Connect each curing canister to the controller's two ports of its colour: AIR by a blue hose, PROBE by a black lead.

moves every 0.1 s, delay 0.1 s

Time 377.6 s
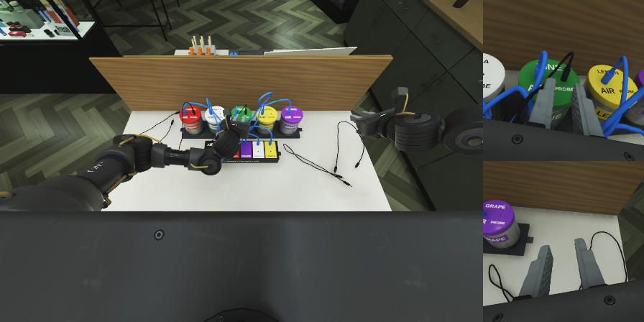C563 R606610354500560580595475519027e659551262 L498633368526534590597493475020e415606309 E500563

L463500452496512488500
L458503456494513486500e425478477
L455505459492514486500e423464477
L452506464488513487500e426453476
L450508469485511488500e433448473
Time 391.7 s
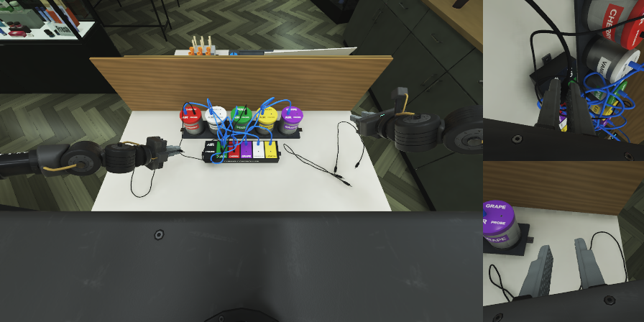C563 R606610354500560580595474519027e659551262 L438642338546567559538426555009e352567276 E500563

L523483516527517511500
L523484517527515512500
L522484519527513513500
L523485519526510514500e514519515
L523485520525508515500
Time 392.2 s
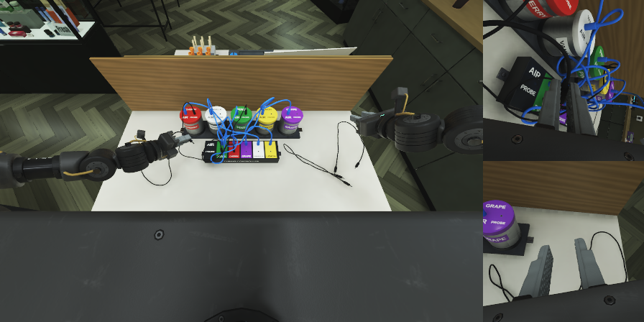C563 R606610354500560580595474519027e659551262 L450633347552547572563423505009e358576281 E500563

L522487521524505517500
L522488522524503518500
L521490522522500519500
L521491524520498520500
L521494528518496521500
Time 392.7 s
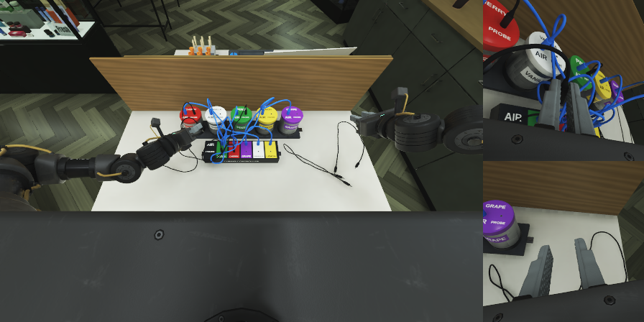C563 R606610354500560580595474519027e659551262 L461627358544531584583451474009e370590290 E500563

L521497532517495522500e543529524
L522502538515493523500e549526526
L521507543512492522500e552521526
L518513544509493517500e546515522
L514517540505495512500
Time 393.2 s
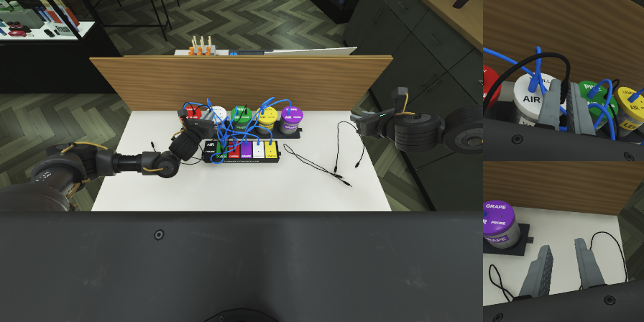C563 R606610354500560580595474519027e659551262 L471628377525522594597491476009e393602302 E500563

L509515530502498506500
L505511520501499503500
L501506509
hold
hold
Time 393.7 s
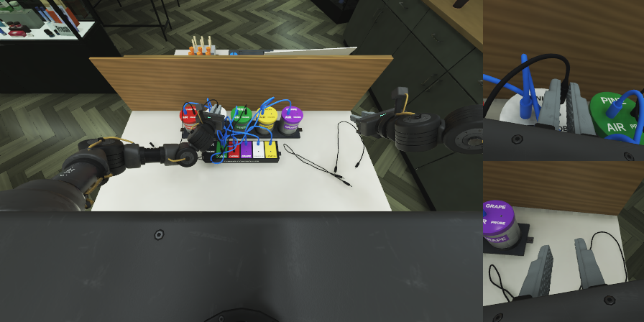C563 R606610354500560580595474519027e659551262 L475634388520520596598500479009e401603305 E500563

L501501500
L502502500
L503502499499501501500
L503502499
L501504499
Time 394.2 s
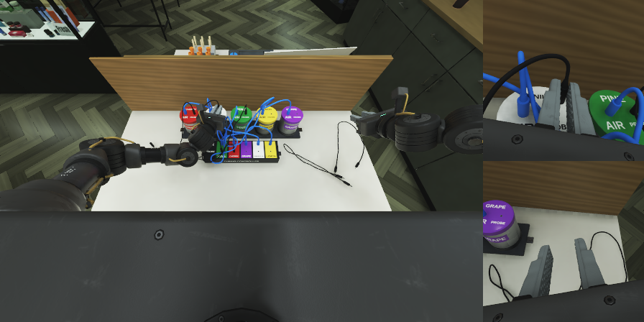C563 R606610354500560580595474519027e659551262 L476634388521521596598501479009e401603305 E500563

L500506499
L500507500
L500506500
L500506500
L500506500
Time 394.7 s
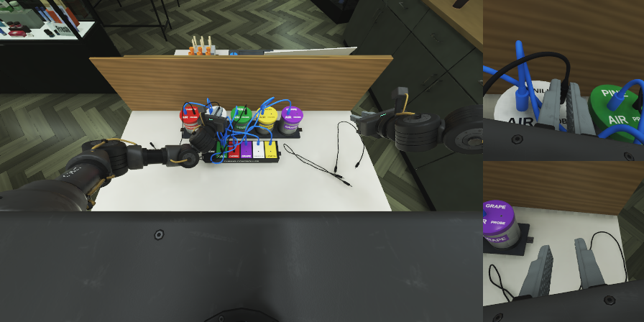C563 R606610354500560580595474519027e659551262 L476637388521521596598501479009e402605305 E500563

L500505499
hold
hold
L500504500
L500506500
L500508500498500501500
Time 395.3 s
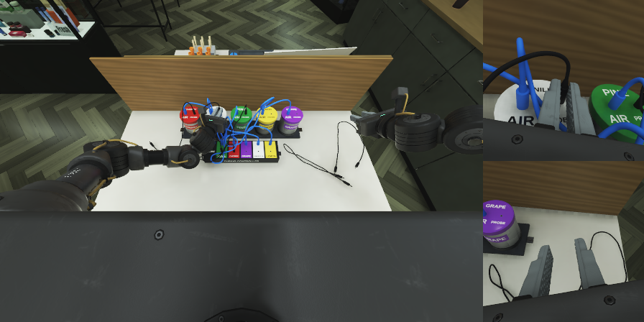C563 R606610354500560580595474519027e659551263 L476638388521520596598501479009e402605305 E500563

L500510499
L500510499
L500511499497500501500
L500513499
L500515499
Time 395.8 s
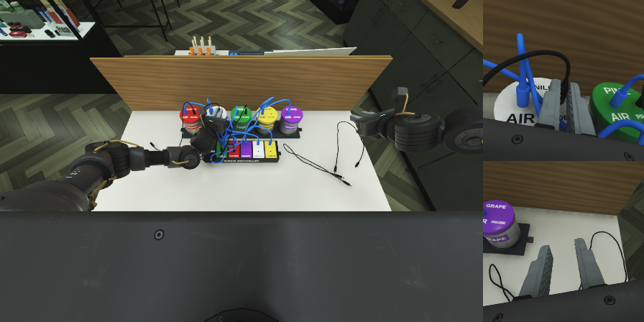C563 R606610354500560580595474519027e659551263 L476639389520520596598501479009e403606305 E500563

L500516499
L500518499
L500520499495500502500
L500518499
L500520499495501502500
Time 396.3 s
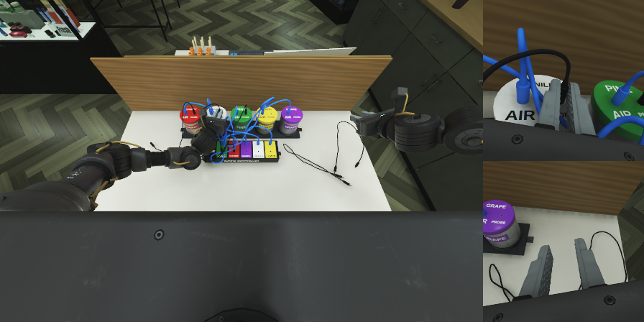C563 R606610354500560580595474519027e659551263 L476640389520520596598501480009e404607305 E500563

L500523499
L500525499494501502500
L500503504499500500500
hold
hold
